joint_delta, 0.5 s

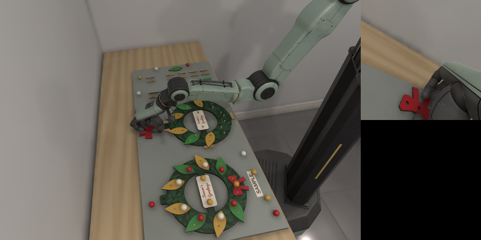R joints -31 22 83 -14 -68 20, 664 313 875, 6 1 -100, 98 19 6, 19, tips 22 28 129, 23 82 129, 8 52 89, -14 49 80. Torso joints 688. Base. Camera 310 901 1636, 23 -65 -72, -95 -30 -3

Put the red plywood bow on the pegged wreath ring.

R500500490499509502498t500503500i500499501m500500501r500499500 B500500500
